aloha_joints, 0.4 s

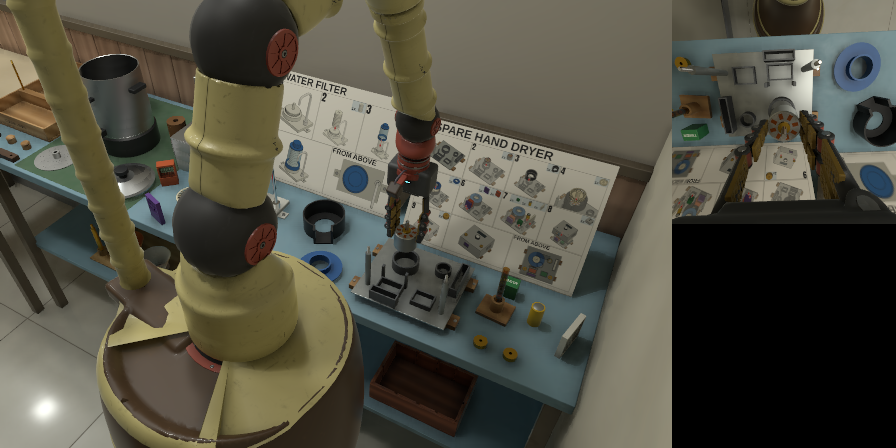R joints -5 19 44 95 1 22 -8, 518 46 137, 0 1 -100, -21 98 1, 50. Torso joints 426. Base. Camera -252 -451 969, 55 50 -67, 66 -75 -2
[-0.089, 0.330, 0.762, 1.665, 0.021, 0.379, -0.143, 0.38, 0.426, 0.000, 0.000, 0.000]

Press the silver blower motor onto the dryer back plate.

[-0.088, 0.383, 0.787, 1.635, 0.008, 0.323, -0.126, 0.30, 0.426, 0.000, 0.000, 0.000]
